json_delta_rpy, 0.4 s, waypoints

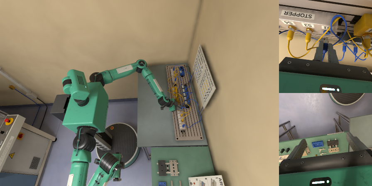R 299 -387 372, 0 0 -100, 0 100 0, 110. L 757 112 102, 74 -5 -67, 8 100 1, 14. Base. Camera 527 -484 1298, -10 55 -83, 99 0 -12

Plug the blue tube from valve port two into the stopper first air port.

{"right": {"position": {"x": 0.0, "y": 0.1, "z": 0.0}}, "left": {"position": {"x": -4.1, "y": -1.6, "z": -8.6}, "rotation": {"roll": -0.1, "pitch": -1.2, "yaw": 0.0}, "grip": 0.00}, "base": {"forward": 0.0, "left": -0.1, "turn_left": 0.0}}
